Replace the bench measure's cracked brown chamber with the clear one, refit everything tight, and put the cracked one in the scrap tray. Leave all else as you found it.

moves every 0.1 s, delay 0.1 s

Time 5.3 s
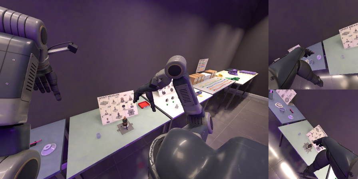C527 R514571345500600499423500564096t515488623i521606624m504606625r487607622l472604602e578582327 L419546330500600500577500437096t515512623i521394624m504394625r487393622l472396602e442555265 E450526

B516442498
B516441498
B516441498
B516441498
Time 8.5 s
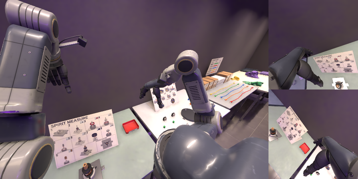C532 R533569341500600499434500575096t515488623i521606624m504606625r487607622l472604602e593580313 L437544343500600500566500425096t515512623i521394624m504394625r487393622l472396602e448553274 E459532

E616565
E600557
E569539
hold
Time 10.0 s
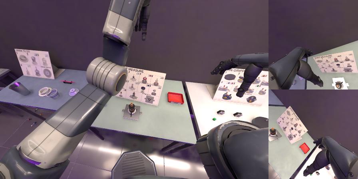C551 R589562310499600500485500599096t515488623i522605624m504606625r487588622l472597606e625573254 L509537362500600500515500401096t515512623i521394624m504394625r487393622l472396602e482546298 E491550

Rr502479458l505464455
Rl501490466
Rl500501485
Rr500500498
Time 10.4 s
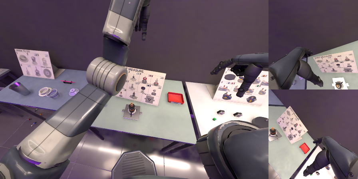C551 R589562310499600500485500599096t515488623i523606624m506606625r490539571l479538566e625573254 L509537362500600500515500401096t515512623i521394624m504394625r487393622l472396602e482546298 E491550

Rr500500498l500501497 Lm500502500
Rr500500498 Li498500500m500519499r500511501l500502501
Rr500500498 Li496500500m500544485r500542494l502524507
Rl501500500 Li495500500m501554462r502563467l506554496
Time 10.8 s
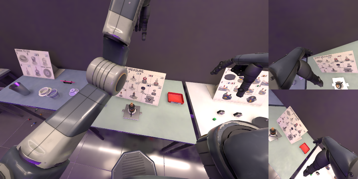C551 R589562310499600500485500599096t515488623i523606624m506606625r490539568l478539560e625573254 L509537362500600500515500401096t515512623i521394624m504400625r487396622l472396603e482546298 E491550

Rr500501499 Lm502539457r503549448l507560468
Rr500501499 Li498500500m502516471r502521458l505536455
Ll501510466
Lm500501494
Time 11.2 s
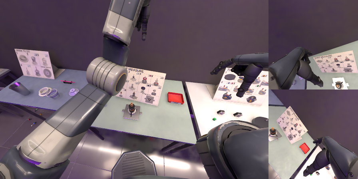C551 R589562310499600500485500599096t515488623i523606624m506606625r490540567l479539560e625573254 L509537362500600500515500401071t515512623i516396624m506456581r490460574l479462576e482546298 E491550

Lm500500495r500500498l500498495
L498500499r500500498l500499497
L496504500500499500500r500500498l501500498
L492509502499499501500r500500498
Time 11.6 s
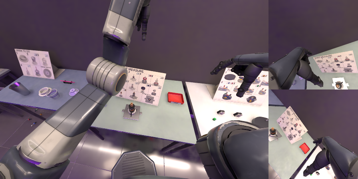C551 R589562310499600500485500599096t515488623i523606624m506606625r490540567l479539560e625573254 L509537362500600500515500401072t515512623i515394624m506456575r490461569l478461561e482546298 E491550

L488516505498498502500
L483522508497497503500
L479529510497496504500r500499499
L475535511496495505500
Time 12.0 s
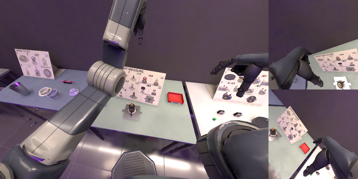C551 R589562310499600500485500599096t515488623i523606624m506606625r490540567l479539560e625573254 L504544365497600497519497402072t515512623i515394624m506456574r490461567l479461560e480551301 E491550

L470541511495494505500
L465546510494494505500e478531508
L460551508493494506500
L456556505492493506500
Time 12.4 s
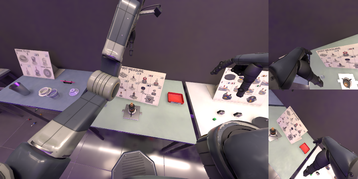C551 R589562310499600500485500599096t515488623i523606624m506606625r490540567l479539560e625573254 L491562370490599489527492404072t515512623i515394624m506456574r490460566l479461560e473563304 E491550

L453560500492493506500
L451562495491493506500e470542497
L449564489490493506500e468542493
L448566483489493505500e469543488
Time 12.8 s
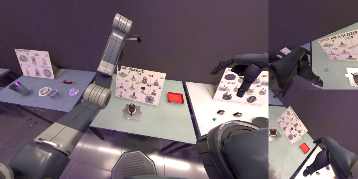C551 R589562310499600500485500599096t515488623i523606624m506606625r490540567l479539560e625573254 L471588370483595475538483409072t515512623i515394624m506456574r490460566l479461560e461581304 E491550

L448566479490494503500e468544483
L449563477493496500500e464543478
L453557479497500496500e460540473
L461548482503503491500e459535468
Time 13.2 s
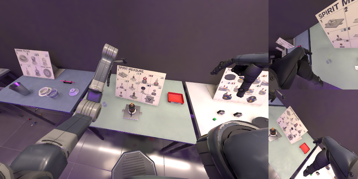C551 R589562310499600500485500599096t515488623i523606624m506606625r490540567l479539560e625573253 L448617361482590460547472416072t515512623i515394624m506456574r490460566l479461560e446601296 E491550

L471539484507505487500e462531465
L482531483509506485500e467528462
L492525481510506484500e474526460
L500519480511505483500e480523459
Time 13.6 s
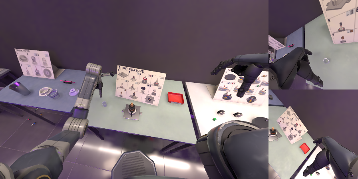C551 R589562310499600500485500599096t515488623i523606624m506606625r490540567l479539560e626573254 L436637354498595470534473410072t515512623i515394624m506456574r490460566l479461560e427619276 E491550

L507513479511504483500e486520459
L512507479510504482500e492518461
L516500480510504482500e497515464
L518494481511503483500e501513467
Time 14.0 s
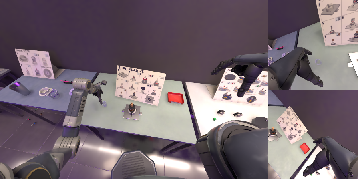C551 R589562310499600500485500599096t515488623i523606624m506606625r490540567l479539560e626573254 L440642347519597484523480405072t515512623i515394624m506456574r490460566l479461560e423625263 E491550

L519490483510502484500e504511470
L518487485509501485500e506509475
L517484488509500486500e507507479
L514484490508500488500e507506482
